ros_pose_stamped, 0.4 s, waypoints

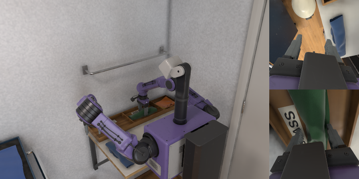R 641 -208 28, 0 0 -100, -100 -1 0, 66. L 482 283 152, 0 0 -100, -49 -87 0, 64. Base. Camera -599 695 1001, 74 -50 -45, -57 -82 -3
right_pose: {position: {x: 0.6408, y: -0.2080, z: 0.0283}, orientation: {x: -0.709, y: 0.705, z: 0.000, w: 0.002}}
right_gripper: {position: 0.0660}
left_pose: {position: {x: 0.4824, y: 0.2826, z: 0.1517}, orientation: {x: 0.967, y: -0.255, z: -0.002, w: 0.002}}
left_gripper: {position: 0.0637}
base: {forward: 0.0000, left: 0.0000, turn_left: 0.000}

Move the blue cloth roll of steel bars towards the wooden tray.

right_pose: {position: {x: 0.6305, y: -0.2094, z: 0.0904}, orientation: {x: -0.721, y: 0.692, z: -0.004, w: 0.000}}
left_pose: {position: {x: 0.4826, y: 0.2825, z: 0.1518}, orientation: {x: 0.967, y: -0.255, z: -0.002, w: 0.002}}
base: {forward: 0.0003, left: 0.0000, turn_left: 0.000}
